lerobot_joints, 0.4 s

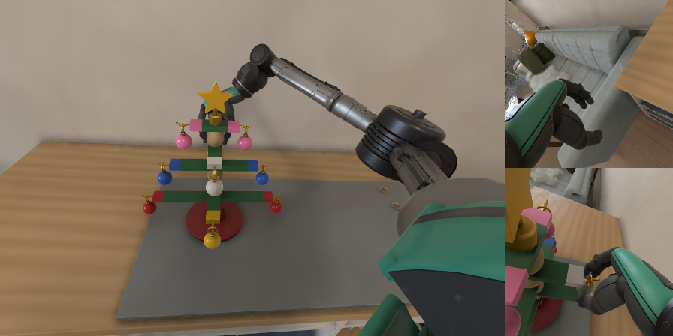R joints 89 59 -70 64 112 -77 -33, 590 -348 216, -18 18 -97, 76 65 -2, 30, tips 15 22 125, 24 67 125, 6 67 126, -10 43 57, -22 41 52. L joints 70 77 -58 116 52 -81 66, 519 363 185, 0 1 -100, -88 -47 0, 48, tips 15 -15 124, 24 -78 125, 6 -78 125, -10 -40 66, -21 -39 60. Torso joints 220. Base. Head -40 30. Camera 137 -58 525, 58 -56 -59, -64 -77 10
{"right_j1.pos": 89.3, "right_j2.pos": 58.6, "right_j3.pos": -69.6, "right_j4.pos": 64.4, "right_j5.pos": 111.8, "right_j6.pos": -76.8, "right_j7.pos": -32.9, "right_grip.pos": 31, "right_thumb_x.pos": 15.5, "right_thumb_y.pos": 22.4, "right_thumb_z.pos": 124.7, "right_index_x.pos": 24.3, "right_index_y.pos": 67.3, "right_index_z.pos": 125.2, "right_middle_x.pos": 6.3, "right_middle_y.pos": 67.0, "right_middle_z.pos": 125.8, "right_ring_x.pos": -10.0, "right_ring_y.pos": 42.6, "right_ring_z.pos": 57.0, "right_little_x.pos": -21.7, "right_little_y.pos": 41.3, "right_little_z.pos": 52.0, "left_j1.pos": 70.1, "left_j2.pos": 76.6, "left_j3.pos": -58.0, "left_j4.pos": 115.7, "left_j5.pos": 52.2, "left_j6.pos": -80.8, "left_j7.pos": 65.9, "left_grip.pos": 50, "left_thumb_x.pos": 14.9, "left_thumb_y.pos": -15.3, "left_thumb_z.pos": 124.5, "left_index_x.pos": 23.8, "left_index_y.pos": -78.1, "left_index_z.pos": 125.2, "left_middle_x.pos": 5.9, "left_middle_y.pos": -78.3, "left_middle_z.pos": 124.9, "left_ring_x.pos": -10.0, "left_ring_y.pos": -40.0, "left_ring_z.pos": 65.8, "left_little_x.pos": -21.3, "left_little_y.pos": -39.0, "left_little_z.pos": 59.7, "t1.pos": 220.2, "forward.pos": 0.0, "left.pos": 0.0, "turn_left.pos": 0.0, "pan.pos": -40.0, "tilt.pos": 29.9}

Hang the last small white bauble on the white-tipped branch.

{"right_j1.pos": 92.8, "right_j2.pos": 54.1, "right_j3.pos": -68.7, "right_j4.pos": 52.8, "right_j5.pos": 110.9, "right_j6.pos": -82.4, "right_j7.pos": -38.0, "right_grip.pos": 50, "right_thumb_x.pos": 15.5, "right_thumb_y.pos": 15.1, "right_thumb_z.pos": 124.7, "right_index_x.pos": 24.3, "right_index_y.pos": 78.3, "right_index_z.pos": 125.2, "right_middle_x.pos": 6.4, "right_middle_y.pos": 77.7, "right_middle_z.pos": 125.8, "right_ring_x.pos": -10.0, "right_ring_y.pos": 42.6, "right_ring_z.pos": 61.0, "right_little_x.pos": -21.7, "right_little_y.pos": 41.3, "right_little_z.pos": 55.0, "left_j1.pos": 70.1, "left_j2.pos": 76.6, "left_j3.pos": -58.0, "left_j4.pos": 115.7, "left_j5.pos": 52.2, "left_j6.pos": -80.8, "left_j7.pos": 65.9, "left_grip.pos": 50, "left_thumb_x.pos": 14.8, "left_thumb_y.pos": -14.8, "left_thumb_z.pos": 124.5, "left_index_x.pos": 23.7, "left_index_y.pos": -78.2, "left_index_z.pos": 125.2, "left_middle_x.pos": 5.9, "left_middle_y.pos": -78.4, "left_middle_z.pos": 124.9, "left_ring_x.pos": -10.0, "left_ring_y.pos": -40.0, "left_ring_z.pos": 65.8, "left_little_x.pos": -20.7, "left_little_y.pos": -39.1, "left_little_z.pos": 59.0, "t1.pos": 220.2, "forward.pos": 0.1, "left.pos": 0.2, "turn_left.pos": 0.0, "pan.pos": -40.0, "tilt.pos": 29.9}
